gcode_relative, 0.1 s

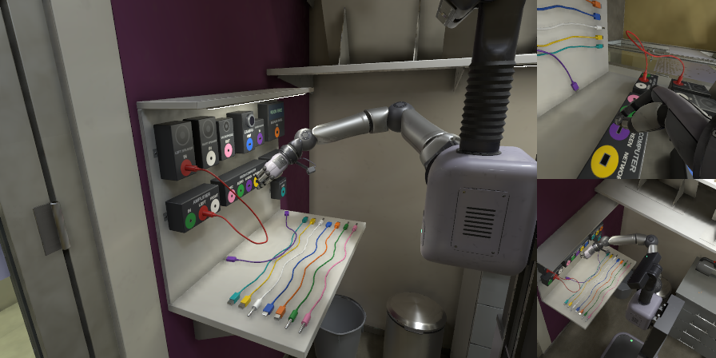R 583 -159 221, 72 4 -70, -5 100 1, 0, tips 12 33 105, 14 42 105, 6 36 59, -8 34 52. Base. Camera 143 675 534, 42 -86 -30, -90 -43 -4

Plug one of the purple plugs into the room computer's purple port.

G91 G1 X-1.2 Y0.0 Z0.3 A0.1 B0.1 C-0.5 S0.0
